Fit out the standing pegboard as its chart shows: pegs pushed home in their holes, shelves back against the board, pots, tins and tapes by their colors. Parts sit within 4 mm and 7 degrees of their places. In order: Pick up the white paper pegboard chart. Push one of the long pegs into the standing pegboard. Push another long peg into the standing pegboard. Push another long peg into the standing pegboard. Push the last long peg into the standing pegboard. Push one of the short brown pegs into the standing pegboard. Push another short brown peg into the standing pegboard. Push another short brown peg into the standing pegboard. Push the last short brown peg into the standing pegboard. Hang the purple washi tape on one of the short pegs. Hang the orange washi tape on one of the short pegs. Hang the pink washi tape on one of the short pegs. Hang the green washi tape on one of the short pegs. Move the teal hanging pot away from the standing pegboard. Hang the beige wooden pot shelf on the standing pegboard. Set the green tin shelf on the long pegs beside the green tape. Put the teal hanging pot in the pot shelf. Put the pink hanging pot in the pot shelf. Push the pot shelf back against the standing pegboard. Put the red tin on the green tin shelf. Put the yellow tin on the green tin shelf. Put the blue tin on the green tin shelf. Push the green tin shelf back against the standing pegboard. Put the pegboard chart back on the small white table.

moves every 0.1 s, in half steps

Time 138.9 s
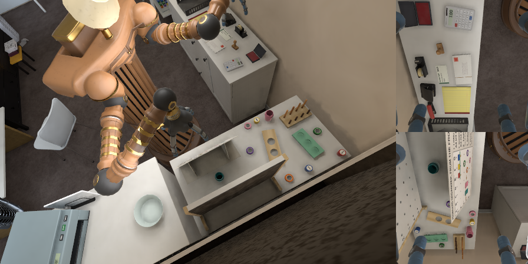C564 R448709347500600500532500595195t500390679i609500679m500609679r391500679e376686288 L512716556500600500468500405195t500610679i610500679m500390679r390500679e484662458

R497498504 L499500503t500499500i499500500m500501500r501500500
L507498510508498498500t500495500i495500500m500505500r505500500
L519494520520492495500t500495500i494500500m500506500r506500500
L533486531533488490500t500493500i495500500r505500500
L545474542549488487500t500497500i495500500m500505500r505500500e496572455
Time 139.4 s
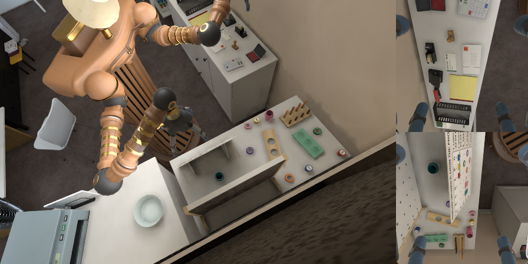C564 R448709347500600500532500595195t500390679i609500679m500609679r391500679e376686288 L518714561504598519475519405186t500603679i603500679m500397679r397500679e484668454

R501502506500498500500t500505500i495500500m500495500r505500500e505496502 L551458544558490482500t500493500i491500500m500509500r509500500
R502508513501496502500e506488504 L549442536559494480500t500491500i495500500m500505500r505500500
R503518523503494505500t500510500i490500500m500490500r510500500e506482504 L547428528561500479500t500491500i493500500m500507500r507500500
R508528534504490507500t500510500i490500500m500490500r510500500e512474507 L546420520564502480500t500493500m500505500
R513536545504488507500t500509500i489500500m500489500r511500500e516464510 L544412507563504478500t500494500i490500500m500510500r510500500
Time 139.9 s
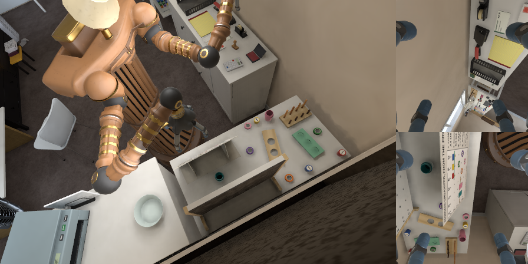C564 R450715352495600502526499597174t500403679i597500679m500597679r403500679e377681289 L532695570519571568486570430164t500591679i593500679m500407679r407500679e480691441

R515542553506486508500t500506500i489500500m500489500r511500500e521456514 L541406497563508478500t500494500i495500500m500505500r505500500
R517548556506484508500t500505500i489500500m500489500r511500500e526454516 L537400489561510479500t500494500i492500500m500508500r508500500
R518552558507482510500t500506500i489500500m500489500r511500500e540468518 L533398477561512479500t500494500m500505500
R519554560509480509500t500507500i489500500m500489500r511500500e557500516 L527396469561514479500t500494500i491500500m500510500r509500500
R521556561509480509500t500508500i489500500m500489500r511500500e566530512 L523396462561514479500t500494500i495500500m500505500r505500500
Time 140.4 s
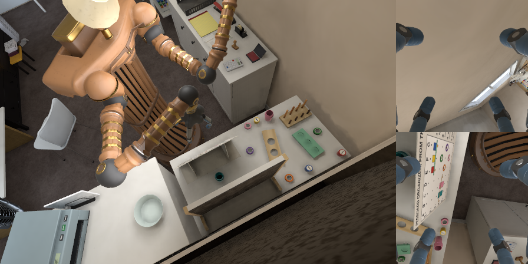C564 R455729367485599506510495599148t500413679i580500679m500580679r420500679e387672293 L542665564537520591498598479143t500581679i582500679m500419679r418500679e474716435

R520556559509480509500t500508500i489500500m500489500r511500500e569542513 L518394455559514480500t500494500i492500500m500508500r508500500
R521554556511478508500t500508500i489500500m500489500r511500500 L512396452559514480500t500494500i495500500r505500500
R519548553510478506500t500509500i489500500m500489500r511500500 L504398449559516480500t500494500i491500500m500510500r509500500
R515546548508480507500t500509500i488500500m500488500r512500500 L498402445560516481500t500494500i495500500m500505500r505500500
R515542544510480506500t500509500i488500500m500488500r512500500 L490404440561514483500t500494500i491500500m500509500r509500500
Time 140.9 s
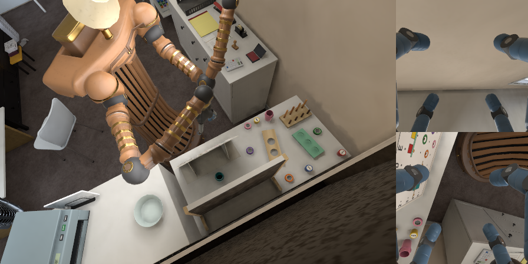C564 R460744381474596511490486599117t500427679i563500679m500563679r437500679e405684298 L545636548548466581516594530124t500572679i572500679m500428679r428500679e471737438

R515540539509478505500t500510500i488500500m500488500r512500500e545538518 L485408438563514482500t500491500i495500500m500505500r505500500
R511534532509480505500t500512500i487500500m500487500r513500500 L481420440561512483500t500490500i491500500m500505500r509500500
R509526527508484503500t500512500i487500500m500487500r513500500 L480436445558510487500t500495500i495500500m500505500r505500500
R509520522506486504500t500512500i487500500m500487500r513500500 L482450451554510491500t500495500i492500500m500508500r508500500e527588632
R506514517506486504500t500513500i487500500m500487500r513500500 L483464457550508493500t500495500m500505500e520572626
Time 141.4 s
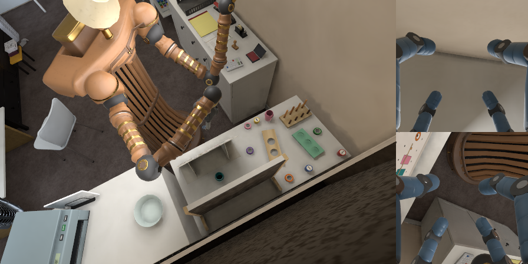C564 R463752388468594513474478594080t500445679i545500679m500545679r455500679e414693303 L542616531549427548530566569104t500561679i562500679m500438679r438500679e476760463

R504512512505488502500t500513499i494500499m500494499r506500499 L482472460548506494500t500494500i495500500m500505500r505500500e515564633
R501510511504490500500t500513499i493500499m500493499r507500499 L484480463545506496500t500494500i495500500m500505500r505500500e512556641
R500508509503492501500t500513500i494500500m500494500r506500500 L487492469544506498500t500494500i494500500m500505500r506500500e505548640
R501506506503494501500t500511500i495500500m500495500r505500500 L489502474543504501500i494500500m500506500r506500500e498542640
R503504505503494501500t500505500i495500500m500495500r505500500 L491506478541504502500t500494500i494500500m500506500r506500500e493534640
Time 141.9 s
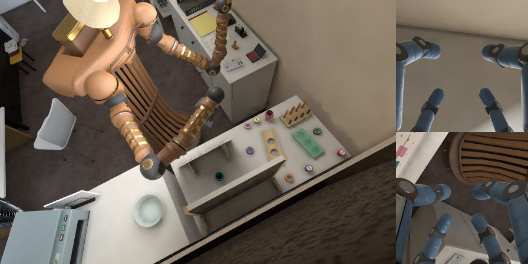C564 R464754390465593514467474591051t500465679i535500679m500535679r465500679e417697304 L539613520550415515534535587088t500552679i554500679m500445679r446500679e479772496

R501502502503496501500t500502500i499500500m500499500r501500500 L495514485538502506500i494500500m500506500r506500500e488528638
R498500501t500506497i490500496m500490496r510500496 L497522490538502508500i495500500m500506500r505500500e480524635
Rt500503500i499500500m500499500r501500500 L496526493538502508500t500496499i494500499m500506499r506500499e475518630
Rt500504499i493500498m500493498r507500498 L496536502537502511500t500497500i497500500m500502500r503500500e466516626
Rt500508497i487500495m500487495r513500495 L500544509536500514500t500497499i496500499m500504499r504500499e459514621
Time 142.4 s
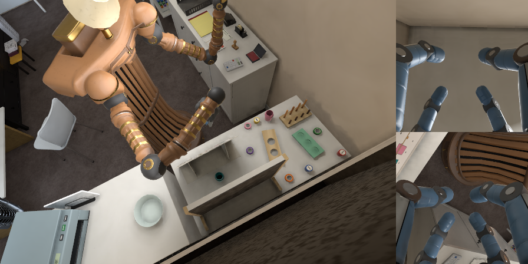C564 R464755391465593515466473590039t500469678i528500677m500528677r472500677e418698304 L539621517557419488533509594074t500546679i547500679m500452679r453500679e474778527

Rt500499501i503500501m500503501r497500501 L500554518537500515500t500490497i486500496m500514496r514500496e452512615
L502572535538500523500t500497500i497500500m500503500r503500500e445518601
L498586550539498530500t500498501i497500501m500502501r503500501e442518585
L493592559536498531500t500499502i500500502m500500502r500500502e438518578
L492590551531500531500t500494501i494500501m500507501r506500501e442514567
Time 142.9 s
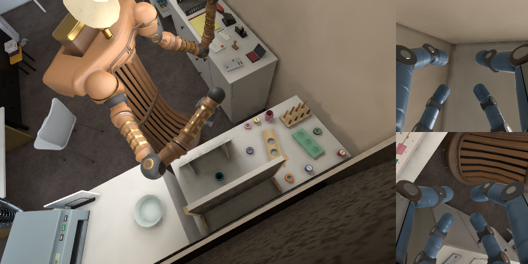C564 R464755391465593514466473590044t500468679i532500678m500532678r468500678e418698304 L540644528574441467532487594062t500540679i540500679m500458679r460500679e459784550

L495580513523506529500t500495500i496500500m500510500r504500500e457508544
L499570471516514528500t500495500i495500500m500507500r505500500e475506521
L502572441512520530500t500495500i495500500m500505500r505500500e487506506
L499576425512524532500t500491500i491500500m500505500r509500500
L493582423511526535500t500495500i490500500m500505500r507500500
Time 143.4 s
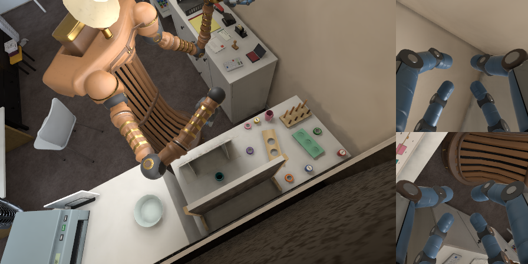C564 R464755391465592514466473590044t500468679i532500679m500532679r468500679e418698304 L541667515579468448550487585041t500529679i531500679m500469679r469500679e451787555

L490588429508524538500t500494500i494500500m500505500r506500500
L490596443505520547500t500496500i495500500m500505500r505500500
L492602457502514553500t500495498i493500497m500507497r507500497
L499604480498504559500t500499500i499500500m500501500r501500500
L504602504494494561500m500501500r501500500
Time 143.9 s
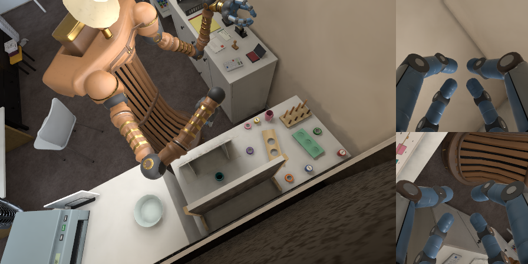C564 R464755391465593514466473590044t500468679i532500679m500532679r468500679e418698304 L540696504579505439560515579030t500524678i523500678m500475678r476500678e448789554

L508600530496484560500i502500501r499500501
L507598546498476559500
L502596555501472555500
L493596557505472551500e501490520
L480594559507474550500e497492521
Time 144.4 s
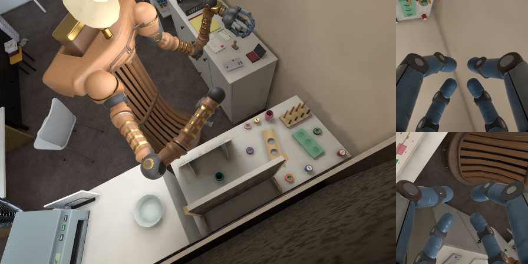C564 R464755391465593514466473590044t500468679i532500679m500532679r468500679e418698304 L541725518579545458525539589030t500525679i525500679m500475678r475500679e446789556

L470592557509474549500e497492517
L460592555511476548500e497494513
L453584550511480544500e493494521
L456564537509486536500e481482552
L461548530508490530500e470468579
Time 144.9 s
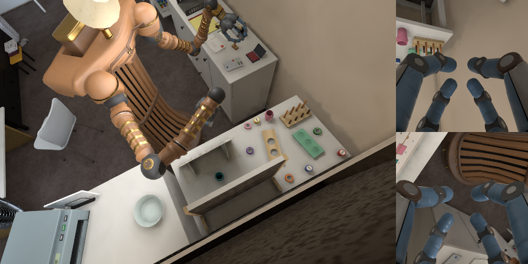C564 R464755391465593514466473590044t500468679i532500679m500532679r468500679e418698305 L530749532562575476494536593030t500525679i525500679m500475678r475500679e441789563

L461544528507492528500e462460586
L453548528508494530500e458452590
L444550530510494533500e454442596
L435554532509492536500e450432598
L420556533510494542500e449416604
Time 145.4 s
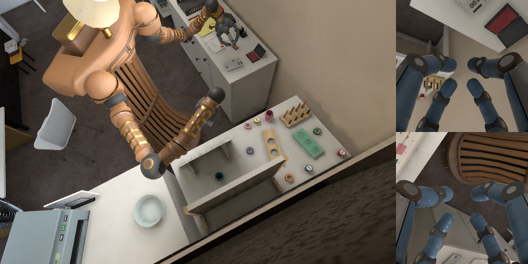C564 R464755391465593514466473590044t500468679i532500679m500532679r468500679e418698304 L515764541539591487477523594030t500525679i525500679m500475678r475500679e428776588

L403560534512496547500e449400604
L396556529516500550500e461390593
L399550517516504550500e482386576
L427532505511506539500e499414547
L466510499e509458518
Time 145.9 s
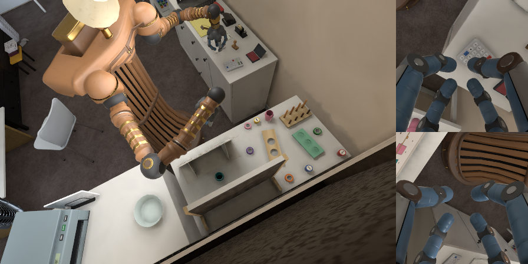C564 R464755391465593514466473590044t500468679i532500679m500532679r468500679e418698305 L490778547501600500472500596030t500525679i525500679m500475678r475500679e417750609

L492498497501502506500
hold
hold
hold
L498498496
R495498498 L497496495
